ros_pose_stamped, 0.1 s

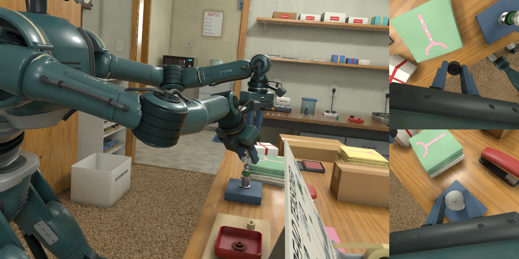R 574 124 116, 45 48 -75, 72 -69 -1, 36. L 606 291 169, 0 0 -100, -83 -56 0, 26. Base. Camera 409 -873 380, 0 98 -19, 100 1 9
right_pose: {position: {x: 0.5737, y: 0.1240, z: 0.1163}, orientation: {x: -0.861, y: -0.365, z: -0.324, w: 0.143}}
right_gripper: {position: 0.0358}
left_pose: {position: {x: 0.6060, y: 0.2906, z: 0.1691}, orientation: {x: -0.884, y: 0.467, z: 0.000, w: 0.002}}
left_gripper: {position: 0.0255}
base: {forward: 0.0000, left: 0.0000, turn_left: 0.000}

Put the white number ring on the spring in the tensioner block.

right_pose: {position: {x: 0.5740, y: 0.1250, z: 0.1155}, orientation: {x: -0.859, y: -0.364, z: -0.329, w: 0.144}}
right_gripper: {position: 0.0000}
left_pose: {position: {x: 0.6062, y: 0.2910, z: 0.1687}, orientation: {x: -0.884, y: 0.467, z: 0.000, w: 0.002}}
left_gripper: {position: 0.0121}
base: {forward: 0.0001, left: 0.0000, turn_left: 0.000}
